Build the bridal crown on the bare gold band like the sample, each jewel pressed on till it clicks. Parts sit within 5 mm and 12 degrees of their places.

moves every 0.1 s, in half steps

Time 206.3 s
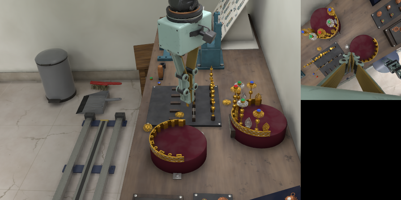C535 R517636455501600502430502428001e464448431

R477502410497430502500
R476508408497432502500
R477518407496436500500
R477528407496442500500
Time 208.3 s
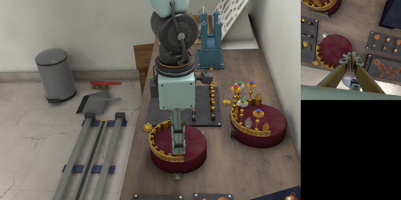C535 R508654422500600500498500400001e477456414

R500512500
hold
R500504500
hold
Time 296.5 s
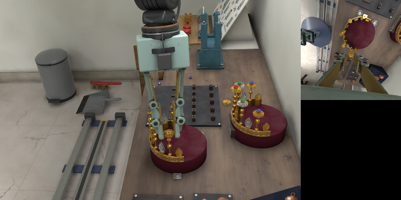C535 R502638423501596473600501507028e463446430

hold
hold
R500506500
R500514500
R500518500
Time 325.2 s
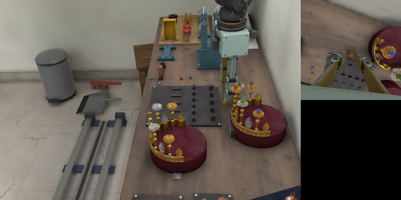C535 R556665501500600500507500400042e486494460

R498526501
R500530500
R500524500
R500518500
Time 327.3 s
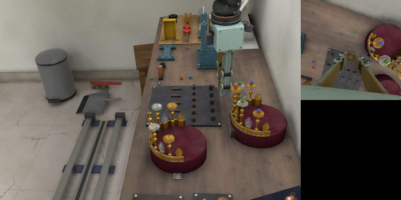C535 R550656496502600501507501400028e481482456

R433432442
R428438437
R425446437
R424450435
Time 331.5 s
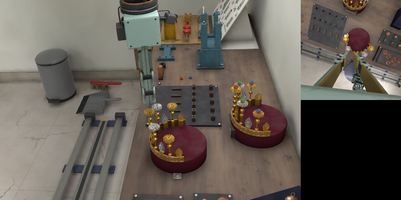C535 R490626451500600500512500401026e447434430

R508504608500470500500
R508514612501462502500
R509520610503460501500
R509526610504458500500
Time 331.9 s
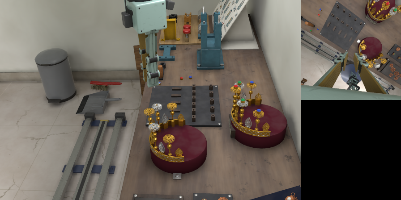C535 R492628474500600498536498407026e446439445

R506530609504454500500
R507532606504452500500
R507536606504452500500
R509540605504452500500
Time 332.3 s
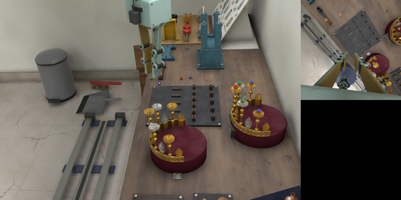C535 R494635497499600498566499425026e447449460

R508544603504454500500
R507546602506456499500
R506550600506458499500
R508556596505460497500
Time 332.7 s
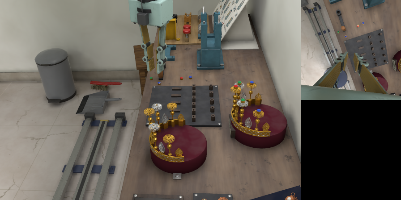C535 R495644519499600498587500451026e449461475

R508562592505466497500
R507566581503472498500
R506564563504480500500
R504560544506488499500
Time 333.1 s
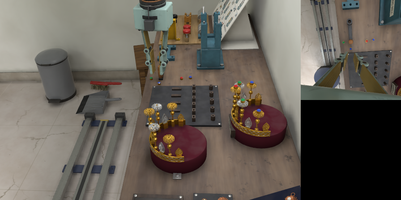C535 R496657536499600498595500470026e451476488

R502548524
R501534511
R503518501
R502506499
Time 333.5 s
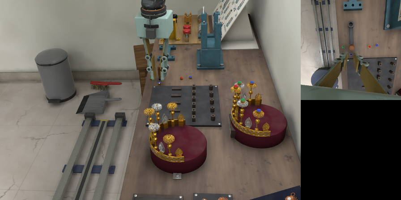C535 R497665540500600500596500472026e453482491

hold
hold
hold
R502512499
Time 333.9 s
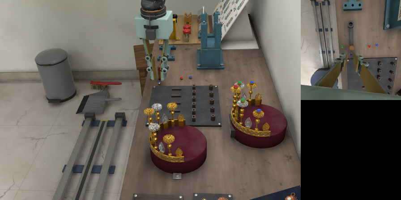C535 R497665540500600500596500472026e453482491

R502524499
R500530500
R500526500
R500520500
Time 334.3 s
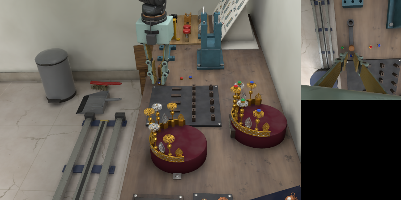C535 R497671540500600500596500472026e455486492

R500514500
hold
hold
R500502500
R500502500500500500490
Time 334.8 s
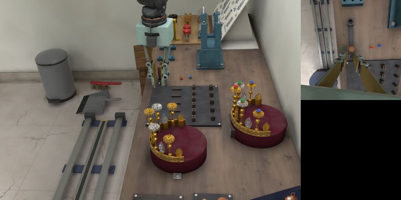C535 R497672540500600500596500472026e455487493

R500502500500500500490
R500502500500500500490
R500502500500500500490
R500500500500500500485
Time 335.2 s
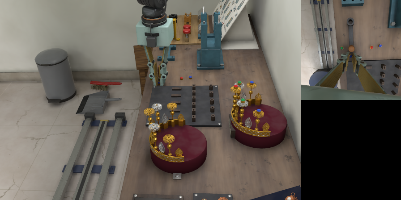C535 R497672540500600500596500472013e455488493

hold
hold
hold
R500498500
R500484500
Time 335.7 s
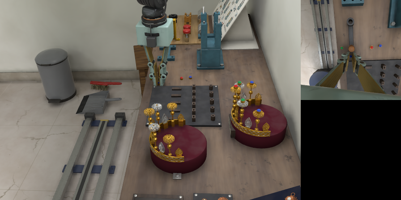C535 R497672540500600500596500472012e455487493

R500466496
R502440476
R506424453498502501500
R509424431
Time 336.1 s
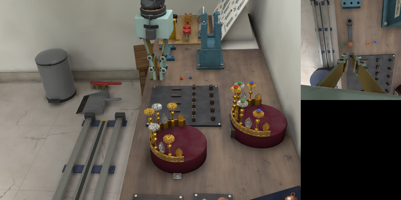C535 R497661535501600501596499472012e453477487

R509436414499504503500
R512448404
R514450398497504502500
R513458396
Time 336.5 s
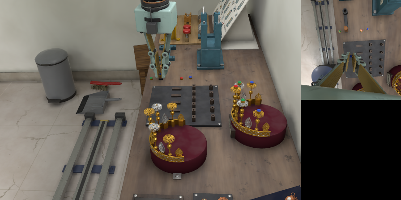C535 R500648515501600502595500469012e453463472

R512464395497504502500
R513468392497504502500
R514470391496504500500
R514474391496504500500
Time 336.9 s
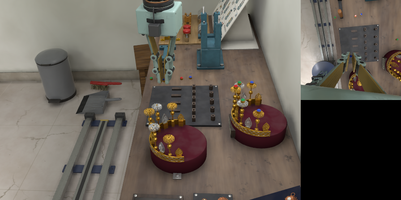C535 R502641492501600502594500467012e455453457

R514478391497504502500
R514484395497504502500
R511488402
R510492416496502500500
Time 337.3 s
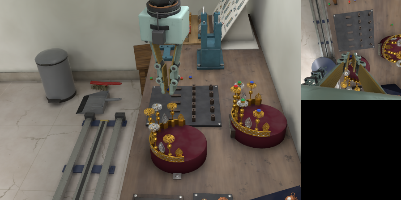C535 R505637470500600502593501464012e458447442

R508500433
R506508458
R503510477
R501506490
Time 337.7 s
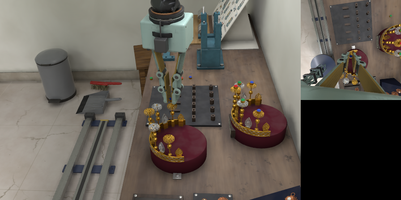C535 R506638460500600501593500464012e460447436

hold
hold
hold
R500506500
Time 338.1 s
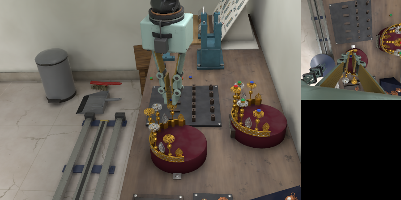C535 R506638460500600500593500464012e460447437

R503512501
R503514501
R500512500
hold
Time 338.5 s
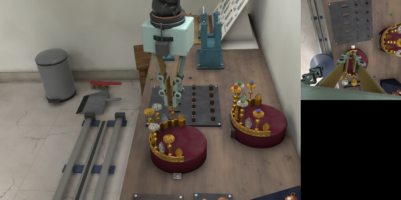C535 R507640460500600500593500464012e462449437

hold
hold
R500502500500500500510
R500502500500500500508
hold
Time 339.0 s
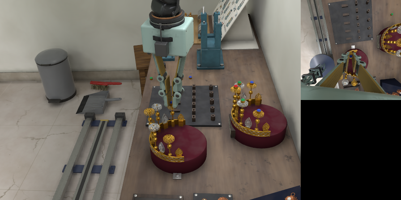C535 R506640460500600500593500464014e462449437

hold
hold
R500500500
R500496500
R500488500
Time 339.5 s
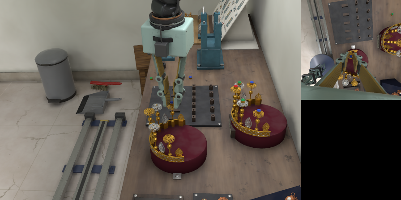C535 R506640460500600500593500464020e462449437

R500482500
R500484500
R500490500
hold
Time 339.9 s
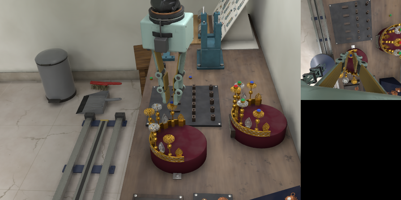C535 R506637460500600500593500464020e460446436

hold
R500500500500500500480
R500500500
hold
hold
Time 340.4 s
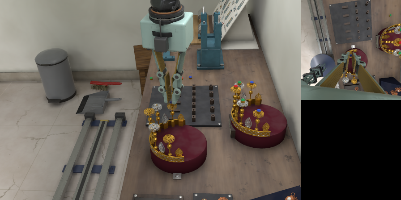C535 R506637460500600500593500464004e460446436

hold
hold
R500502500
R500508500
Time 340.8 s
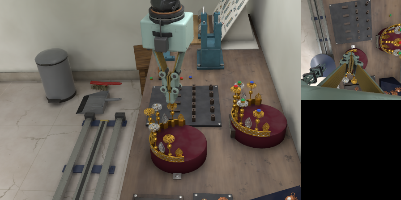C535 R506637460500600500593500464000e460446436

R500516500
R500520500
R500524500
R500530500
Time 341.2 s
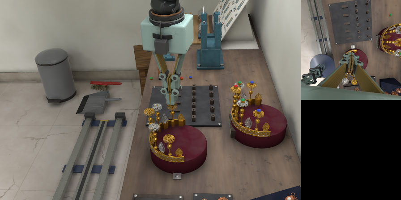C535 R507639460501600500593500464000e461448437

R499536498
R497538499
hold
hold
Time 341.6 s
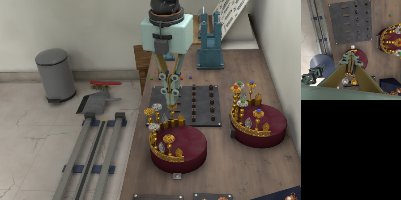C535 R507639460501600500593499464000e461448437

R499524498
R500510500498500501519
R504492503
R512474509
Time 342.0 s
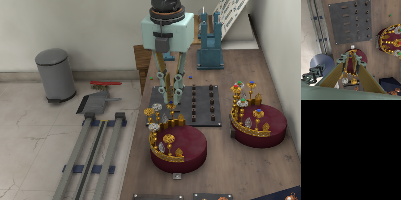C535 R507637460500600500593499464023e460447437

R538468527
R567472545
R584488556
R588498558
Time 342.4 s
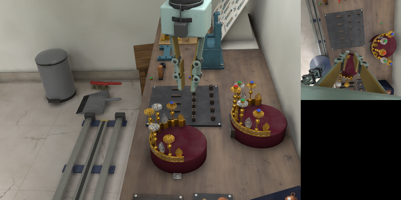C535 R521632470499600499593500464025e462449439

R589506560502500499500
R591510559
R591514559
R591518559
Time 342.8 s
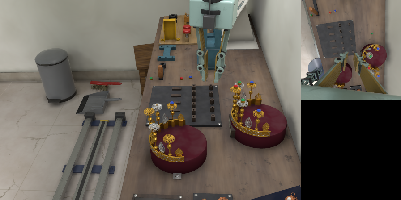C535 R541634482498600499593501464025e470461445

R590526557
R590530555
R589536551
R588542549
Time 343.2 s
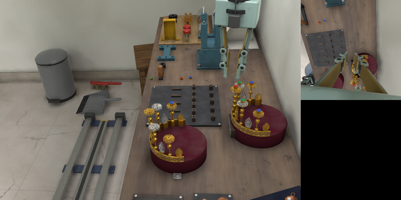C535 R559641493498600499593502464025e480478451

R585552544
R582560539
R570570527
R554576513
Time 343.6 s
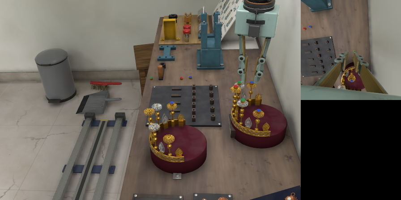C535 R575654500498600499593502464025e491499456

R535570501
R519558494
R507538492
R501524493
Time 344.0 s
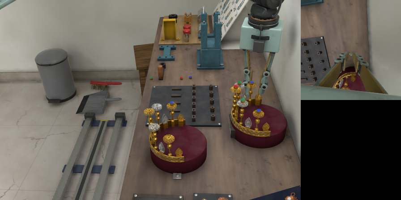C535 R579665499499600500593501464025e495510456

R500510496
hold
hold
hold
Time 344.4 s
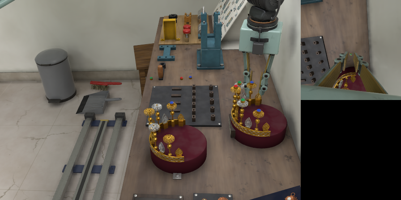C535 R579665499500600500593500464025e495509456

R500514500
R500526500
R500530500
R500524500
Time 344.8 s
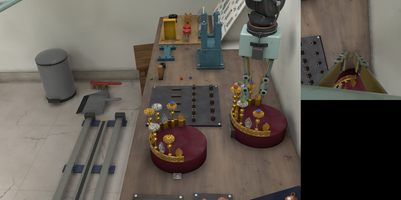C535 R579670499500600500593500464025e496512457

R498518501
R500516500
hold
R500502500
hold
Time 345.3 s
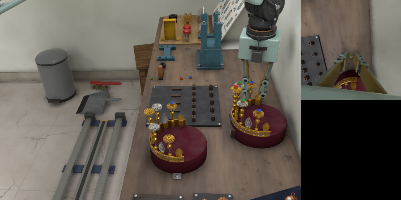C535 R579672499500600500593500464025e497514457

R500502500500500500490
R500502500500500500490
R500502500500500500490
R500502500500500500478
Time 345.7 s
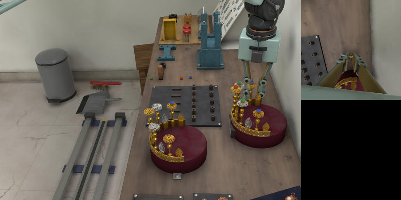C535 R579672499500600500593500464012e497514457

hold
hold
hold
R501488502
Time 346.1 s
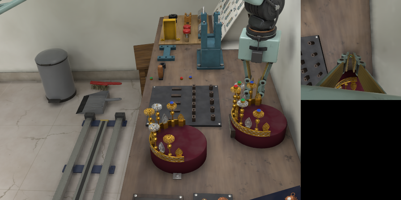C535 R579672499500600500593500464011e497514457

R498472501
R488448502
R474432503
R451426491
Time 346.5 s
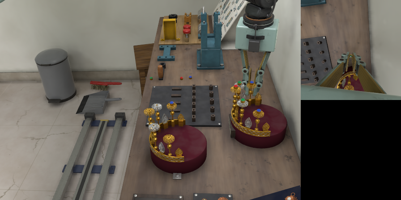C535 R575661499501600501593499464011e493505456

R432430477
R418440464
R415448459
R413456455
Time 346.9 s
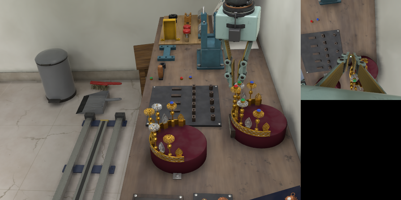C535 R558648492503600501593498464011e483482452

R411460452
R410464450
R409468448
R410472447
